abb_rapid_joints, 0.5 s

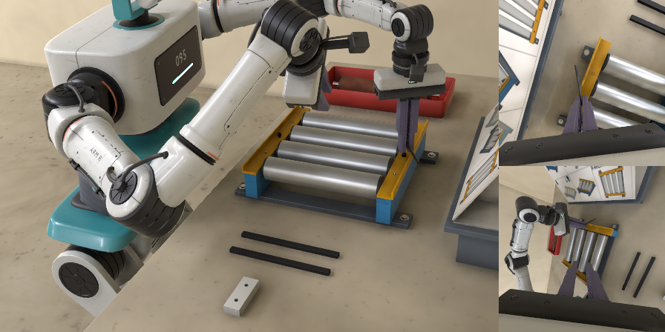R joints 84 43 -47 95 -65 92 -120, 452 -95 301, 0 71 -71, 0 -71 -71, 22. L joints 101 16 -98 61 101 -91 -23, 578 111 108, 0 1 -100, -92 -38 -1, 4. Torso joints 280. Base. Camera 677 -1054 755, -31 80 -51, 95 32 -8
T_ROB_R: MoveAbsJ [84.2,42.7,-46.7,94.7,-64.5,92.1,-120.1], vmax, fine, tool0;
T_ROB_R: g_MoveTo 21.7;
T_ROB_L: MoveAbsJ [100.6,15.5,-97.7,60.6,100.8,-91.0,-23.2], vmax, fine, tool0;
T_ROB_L: g_MoveTo 4.3;
Set_torso [280.0];
Set_base [0.0,0.0,0.0];

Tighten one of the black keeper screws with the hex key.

T_ROB_R: MoveAbsJ [84.1,42.7,-46.7,94.7,-64.5,92.1,-120.2], vmax, fine, tool0;
T_ROB_L: MoveAbsJ [100.2,15.7,-97.5,61.3,100.4,-90.8,-32.7], vmax, fine, tool0;
T_ROB_L: g_MoveTo 0.0;
Set_base [-0.1,0.0,0.0];
